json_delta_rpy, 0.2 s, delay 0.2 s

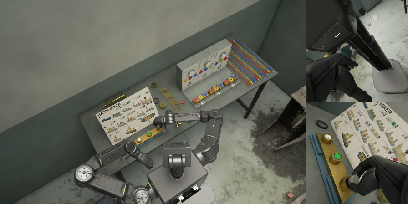R 493 -143 88, 0 0 -100, 88 48 0, 17, tips 12 23 104, 20 52 105, 5 53 105, -9 36 47, -18 35 43. L 263 100 220, 1 0 -100, 89 45 1, 78, tips 12 7 104, 18 -82 106, 4 -85 105, -10 -85 102, -24 -85 87. Base. Camera -209 191 1692, 48 -22 -85, -53 -85 -8

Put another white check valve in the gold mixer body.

{"right": {"position": {"x": 0.8, "y": -0.5, "z": -4.2}, "grip": 0.02}}
